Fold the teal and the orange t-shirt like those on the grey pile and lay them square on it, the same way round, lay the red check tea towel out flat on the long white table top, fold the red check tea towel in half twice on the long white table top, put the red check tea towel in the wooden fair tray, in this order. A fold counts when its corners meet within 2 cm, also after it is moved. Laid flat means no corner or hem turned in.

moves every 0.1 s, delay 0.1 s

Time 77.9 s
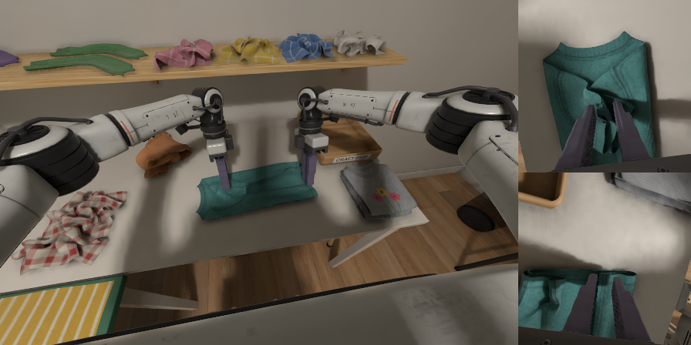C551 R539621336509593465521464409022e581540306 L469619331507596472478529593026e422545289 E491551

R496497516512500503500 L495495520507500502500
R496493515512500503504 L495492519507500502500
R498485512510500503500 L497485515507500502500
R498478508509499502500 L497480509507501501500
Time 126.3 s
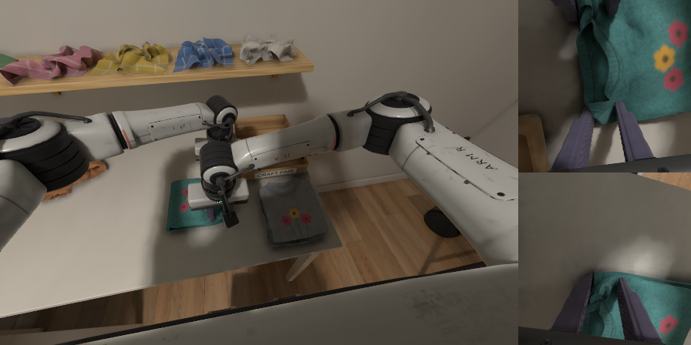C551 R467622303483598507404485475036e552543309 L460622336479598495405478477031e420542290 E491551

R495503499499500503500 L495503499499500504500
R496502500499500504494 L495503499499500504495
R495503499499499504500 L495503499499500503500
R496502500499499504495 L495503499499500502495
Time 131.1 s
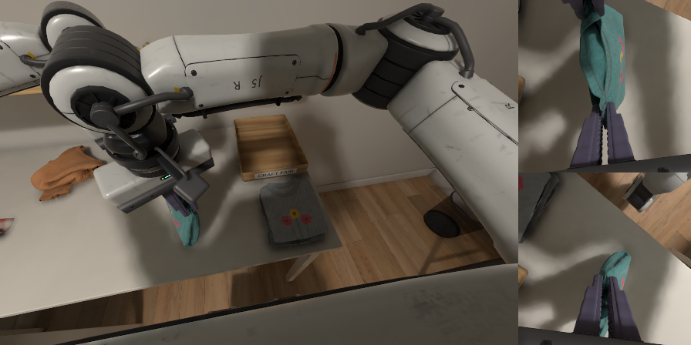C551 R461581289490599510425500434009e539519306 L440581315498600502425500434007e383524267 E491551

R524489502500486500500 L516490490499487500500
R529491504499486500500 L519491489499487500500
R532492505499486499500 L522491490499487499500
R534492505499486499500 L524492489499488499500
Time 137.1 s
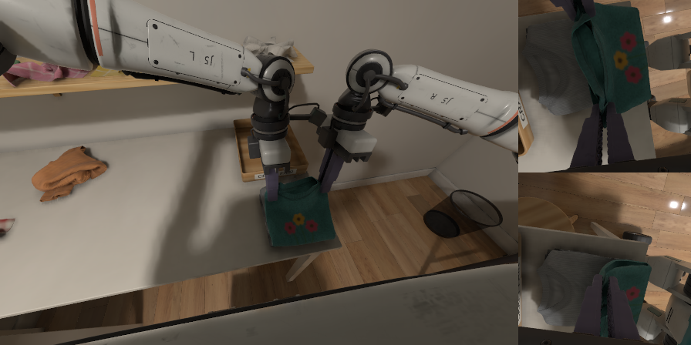C551 R538595311495597478519479404008e607541291 L505595305506598480512479403007e439503285 E491551

R498514512498500500500 L498514512497498500500
R498514511498500499500 L498513511498498500500
R498513510498500499500 L498513509498499500500
R498511509498500500500 L498512508498499501500
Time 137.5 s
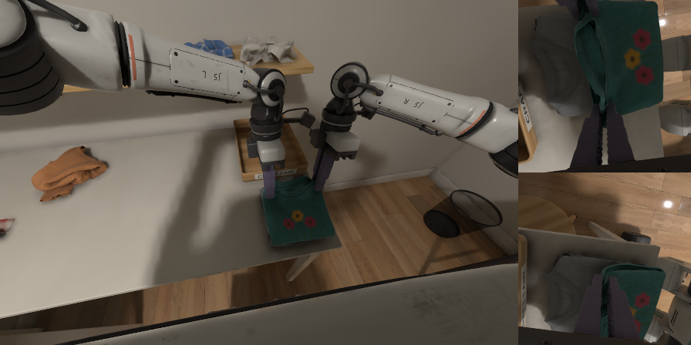C551 R537602317496596474520475405008e603544294 L504602311507597476515475404007e441510288 E491551

R499510507498500500500 L499511508498499501500
R499510506 L499510507499499500500
R499509505499500500500 L499508505499499500500
R500507504499500500500 L499507504499499500500
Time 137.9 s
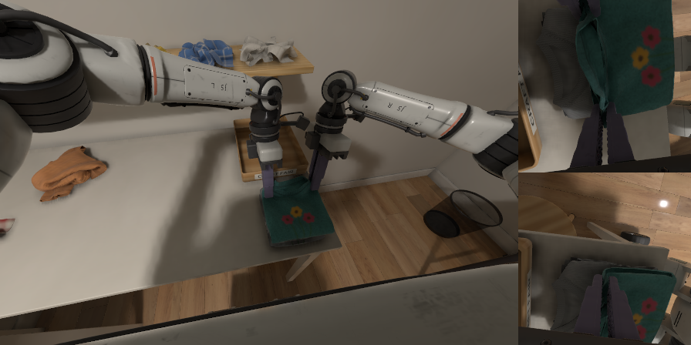C551 R537606320497596471520472406008e600546296 L504607314507596473516472405007e443516289 E491551

R500504502 L500504502
hold
L500500500
hold
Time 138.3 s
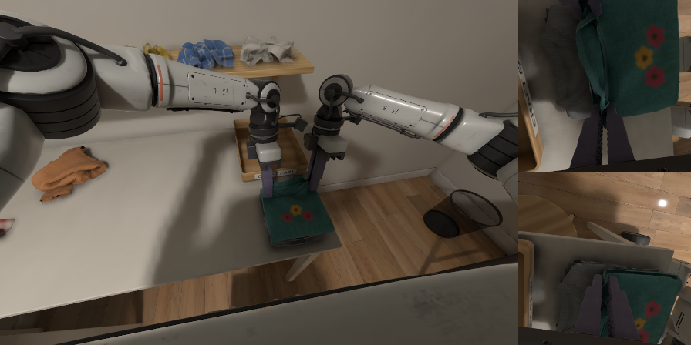C551 R537609321496595470520471406008e599547296 L503608315507596472517471406007e444518290 E491551

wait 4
R500500500499499499500
hold
R500500500500500500500
hold
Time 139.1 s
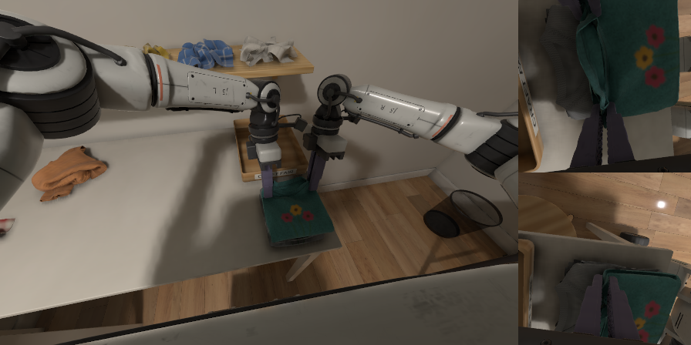C551 R536608321497595470520471407008e599547297 L503608315507596472517471406007e444518290 E491551

hold
hold
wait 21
R499503504499500500500 L499504504499500500500
R499507507498500500500 L499507507498500500500
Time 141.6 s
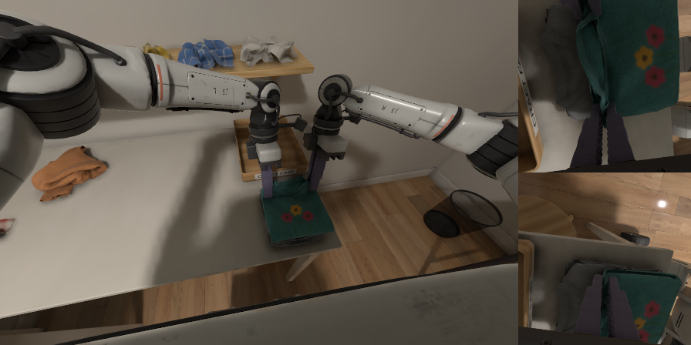C551 R537608321497595470520471406008e599547297 L503608315507596472517471406007e444518290 E491551

R499508508 L499508508498500500500
R499506507500500500510 L499506507500500500511
R499503506503500500500 L498504506503500501500
R499501506506500501520 L498502506506500501520
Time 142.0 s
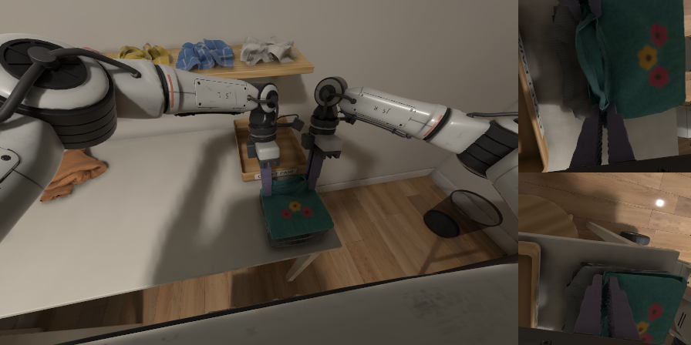C551 R536611324497595468520470407008e596548298 L503611318507595470517469406008e446522290 E491551

R499500506508501501500 L498501507508500501500
R499500506509501501521 L498501508510500502528
R499499506509501502500 L499500506510500502500
R499498505509500502500 L500498506509499502500
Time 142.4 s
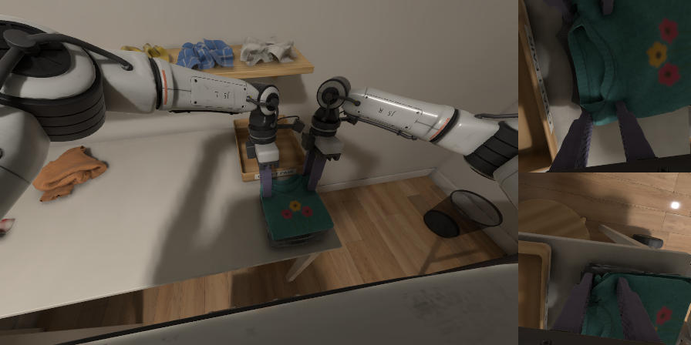C551 R536611327496598479519480404036e599547296 L502611321505598480517479404036e445518289 E491551

R499498506508500502500 L499498507508499501500
R498498508506501502500 L499497507507500501500
R498497509505501501500 L498496509506500501500
R498495510505501501503 L498495510505500501503
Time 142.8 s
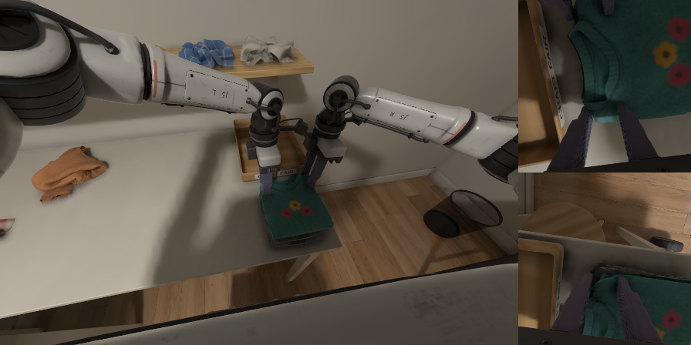C551 R535610330492599491519492402036e603547294 L502610324503600492518492402036e445512288 E491551

R499491510505500501500 L498491510505500501500
R499488508504500500500 L498488508504500501500
R498484506503500500500 L499484506
R499481504 L499481504501501500500
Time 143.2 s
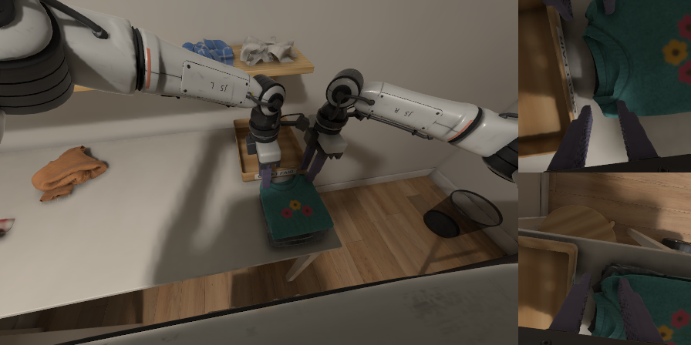C551 R534607334492600498518499402039e603545294 L501607328502600500518499402038e445509287 E491551

R503480500 L498480499501503500500
R506479496 L495479494500505500500
R509477493 L493476491500508500500
R510474493 L493474490500509500500
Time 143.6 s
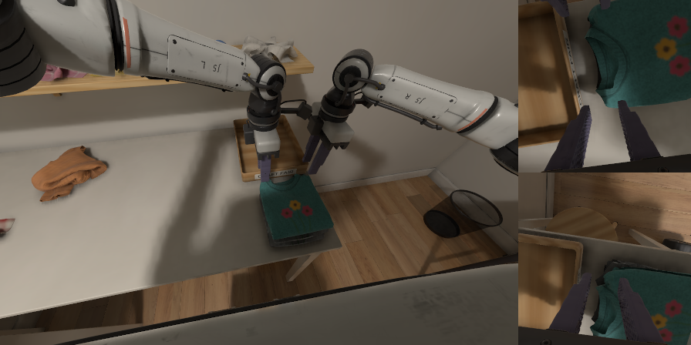C551 R535598334491600499518500402039e604542294 L500598327502600501514500401039e442504285 E491551

R510475493 L494476490500508500500
R508480494 L495480492499507500500
R505489497 L497489495
hold
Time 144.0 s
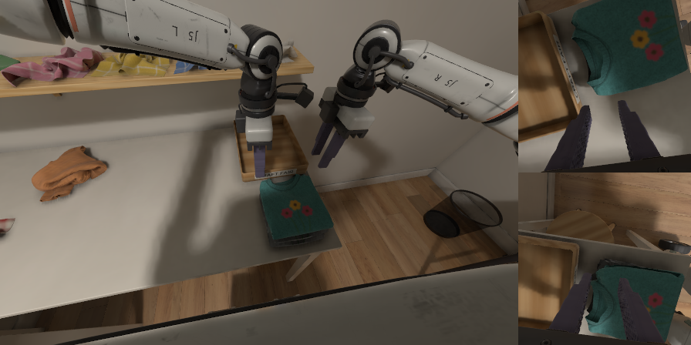C551 R539588331491600499518501402039e607538292 L497588323502600500502500400039e437497282 E491551

L500500500
hold
E502500
E519499
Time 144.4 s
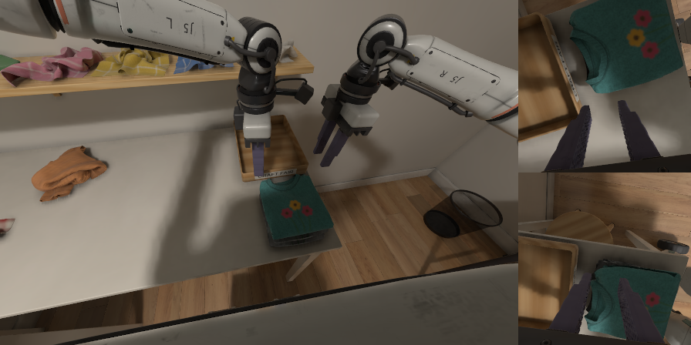C551 R540587331491600499518500402039e607538292 L497587323502600500501500400039e437497282 E491551

E549498
E581496
E601495
E603495
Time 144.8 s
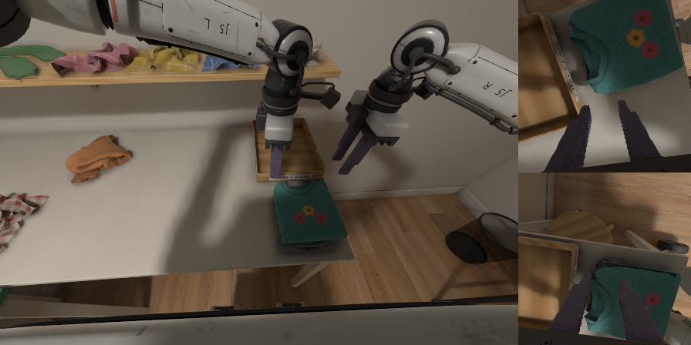C550 R556587322491600500502500400039e616538273 L513587322502600500484500401039e447497291 E501550

E583496
hold
hold
hold
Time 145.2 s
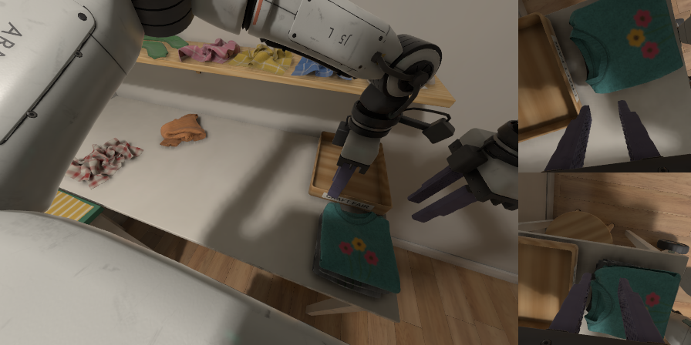C549 R587588293492600503465500406039e624538225 L546587309502600499449500414039e474497305 E522549

hold
hold
hold
hold
R499499500500499500500 L497500501501503500503
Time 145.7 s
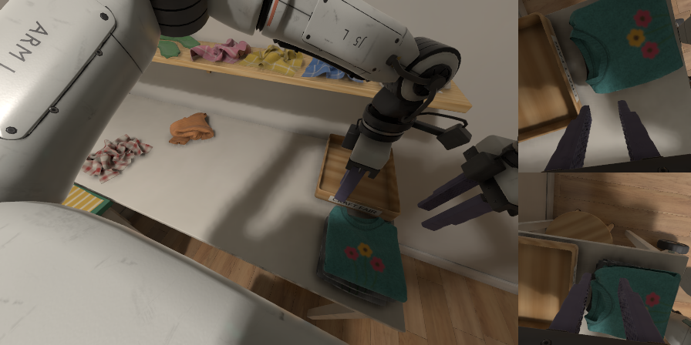C549 R589588291492600504462500407039e624538222 L548587307502600499447500415039e476497306 E524549

R498498499500498500500 L493499501501507500500
R497498499500497500500 L491498502500508500500
R497498499500497499503 L491498503500508500504
R497498499500497499500 L491499502501509501500
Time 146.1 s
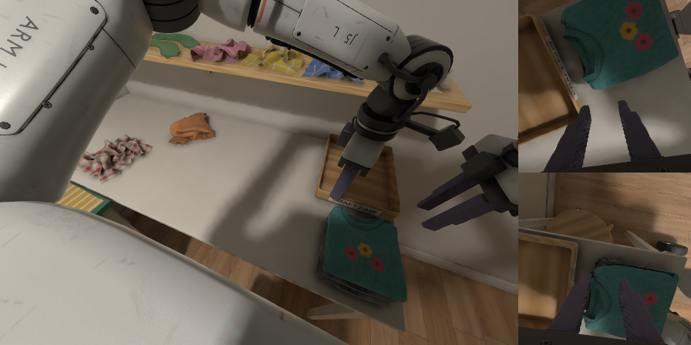C549 R588587291492600503465500406039e624538222 L545587308502600499439501421043e473497307 E524549

R497498498499497499500 L490499502501509501500
R497498498499496500500 L489498503500510500500
R497498499500496500500 L489498503500511500500
R496498499500496499500 L488498503501511500500
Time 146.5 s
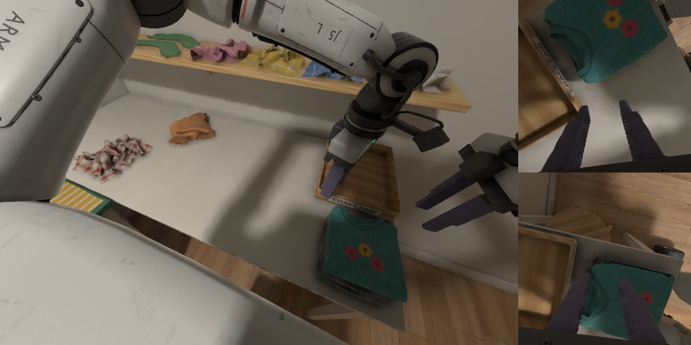C549 R586586290493600502470500404042e624538223 L541586309501600500428501431043e469496308 E524549

R496498498500496499500 L488497503501511500504
R496498499500495499500 L487497503501512501500
R496497499500495499503 L487498503501512501505
R495497498500495500500 L486498504501513501500
